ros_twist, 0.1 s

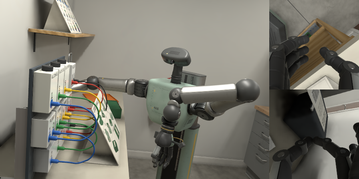R 724 -458 924, 61 72 -32, 34 13 93, 0, tips 0 -11 144, 23 79 144, 0 5 144, -23 80 144. L 472 230 920, 19 0 -98, 98 0 19, 20, tips 0 20 145, 23 -18 146, 0 -18 146, -23 -18 147. Base. Camera 1320 756 1451, -75 -63 -21, -66 74 13

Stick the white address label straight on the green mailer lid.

right_twist: {linear: {x: -0.091, y: 0.044, z: 0.054}, angular: {x: 0.41, y: 0.40, z: 0.20}}
right_gripper: {position: 0.000}
right_thumb: {thumb_x: 0.000, thumb_y: 0.134, thumb_z: -0.069}
right_index: {index_x: 0.000, index_y: 0.018, index_z: -0.006}
right_middle: {middle_x: 0.000, middle_y: -0.175, middle_z: -0.118}
right_ring: {ring_x: 0.000, ring_y: 0.011, ring_z: -0.005}
left_twist: {linear: {x: 0.000, y: 0.000, z: 0.000}, angular: {x: 0.00, y: 0.00, z: 0.00}}
left_gripper: {position: 0.020}
left_thumb: {thumb_x: 0.000, thumb_y: 0.000, thumb_z: 0.000}
left_index: {index_x: 0.000, index_y: 0.000, index_z: 0.000}
left_middle: {middle_x: 0.000, middle_y: 0.000, middle_z: 0.000}
left_ring: {ring_x: 0.000, ring_y: 0.000, ring_z: 0.000}
cmd_vel: {linear: {x: 0.000, y: 0.000}, angular: {z: 0.00}}
